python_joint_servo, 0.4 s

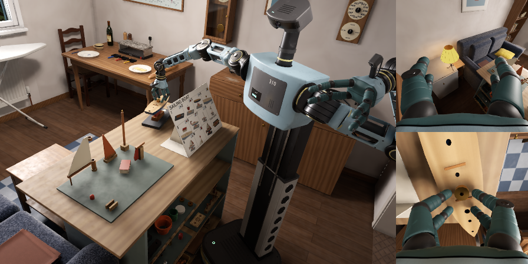R joints 47 90 -84 53 -65 61 -162, 272 -717 142, 0 0 -100, 48 -88 0, 34, tips 18 -25 131, 19 25 131, -19 25 131, -19 -25 131. L joints 116 127 -51 134 -65 72 -79, 306 407 646, 94 -10 -33, -9 -100 2, 112, tips 19 66 131, 19 -66 131, -19 -66 131, -19 66 131. Torso joints 928. Base. Camera 900 751 924, -45 -71 -54, -87 49 8
right.servo_j([0.817, 1.573, -1.468, 0.925, -1.139, 1.065, -2.828])
right.gripper.move(0.034)
right.move_thumb(0.018, -0.025, 0.131)
right.move_index(0.019, 0.025, 0.131)
right.move_middle(-0.019, 0.025, 0.131)
right.move_ring(-0.019, -0.025, 0.131)
left.servo_j([2.032, 2.223, -0.892, 2.336, -1.135, 1.263, -1.387])
left.gripper.move(0.112)
left.move_thumb(0.019, 0.066, 0.131)
left.move_index(0.019, -0.066, 0.131)
left.move_middle(-0.019, -0.066, 0.131)
left.move_ring(-0.019, 0.066, 0.131)
torso.move(0.928)
base.move(0.000, 0.000, 0.000)

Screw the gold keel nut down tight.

right.servo_j([0.817, 1.574, -1.468, 0.928, -1.141, 1.064, -2.825])
right.gripper.move(0.023)
right.move_thumb(0.018, -0.019, 0.130)
right.move_index(0.019, 0.016, 0.129)
right.move_middle(-0.019, 0.016, 0.129)
right.move_ring(-0.019, -0.017, 0.129)
